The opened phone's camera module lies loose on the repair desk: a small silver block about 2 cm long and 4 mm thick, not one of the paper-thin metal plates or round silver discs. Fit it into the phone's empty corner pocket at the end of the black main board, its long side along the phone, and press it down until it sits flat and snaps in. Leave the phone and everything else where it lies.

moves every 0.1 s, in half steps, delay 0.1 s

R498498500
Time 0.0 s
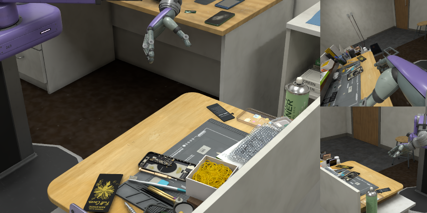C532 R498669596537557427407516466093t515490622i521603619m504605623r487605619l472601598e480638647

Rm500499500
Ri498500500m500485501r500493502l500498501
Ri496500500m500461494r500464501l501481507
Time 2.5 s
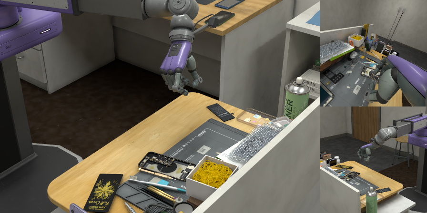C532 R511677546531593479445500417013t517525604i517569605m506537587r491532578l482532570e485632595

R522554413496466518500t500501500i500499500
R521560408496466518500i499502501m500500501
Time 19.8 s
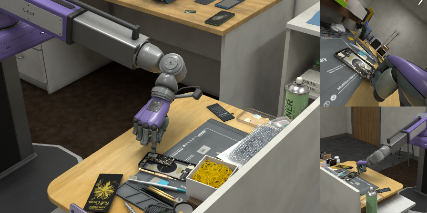C532 R485712536488597477455474415000t521545580i518550619m506537587r492531578l481532571e479667586

R491452504492500490500
R486442509481500482500
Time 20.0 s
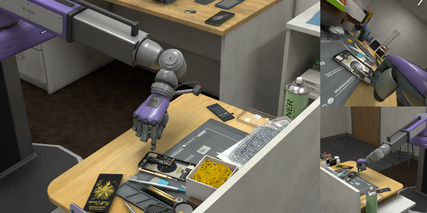C532 R485709536489597476455474415000t521545580i518550619m506537587r492531578l481532571e479664586

R483436515476500477500
R483440513478500479500
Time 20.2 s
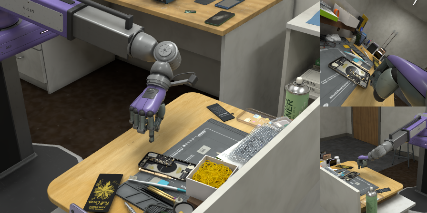C532 R484702537496595469453471417000t521545580i518550619m506537587r492531578l481532571e475660589

R488452510483500482500
R492466507488500487500
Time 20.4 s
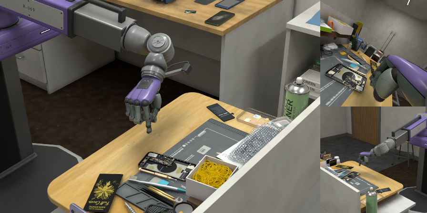C532 R482696538503592462451468419000t521545580i518550619m506537587r492531578l481532571e471656593

R495482503
hold
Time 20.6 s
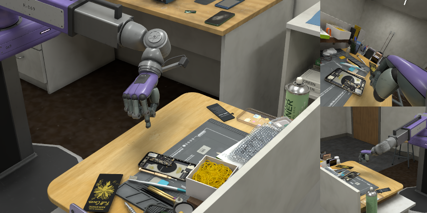C532 R482693539507591459449468420000t521545580i518550619m506537587r492531578l481532571e468654595

hold
hold
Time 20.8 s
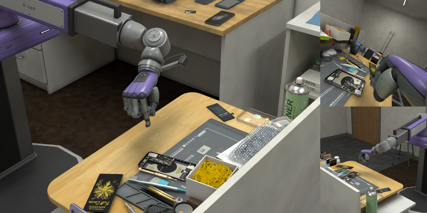C532 R482693539507591459449468420000t521545580i518550619m506537587r492531578l481532571e468654596

hold
hold
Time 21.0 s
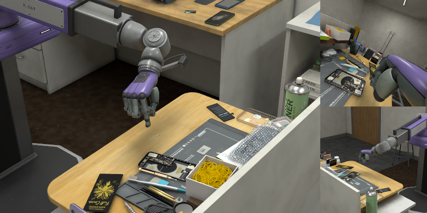C532 R482693539507591459449468420000t521545580i518550619m506537587r492531578l481532571e468654596

hold
hold
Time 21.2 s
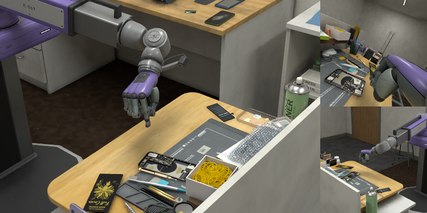C532 R482693539507591459449468420000t521545580i518550619m506537587r492531578l481532571e468654596

hold
hold
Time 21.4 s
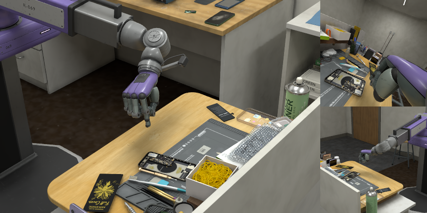C532 R482693539507591459449468420000t521545580i518550619m506537587r492531578l481532571e468654596

done
